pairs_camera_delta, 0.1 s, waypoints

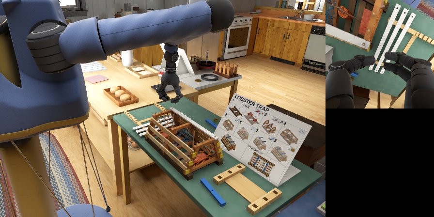R 38 -42 1434, -3 89 45, -80 -29 52, 20, tips 0 -22 159, 15 20 160, -15 20 160. Camera 1575, 1 -89 -45

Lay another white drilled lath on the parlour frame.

position x=-20 y=+16 z=+48 rotation rx=+0.4 ry=+12.4 rz=+6.3 grip=+1 thumb thumb_x=+0 thumb_y=-1 thumb_z=+0 index index_x=+0 index_y=-1 index_z=+0 middle middle_x=+0 middle_y=-1 middle_z=+0
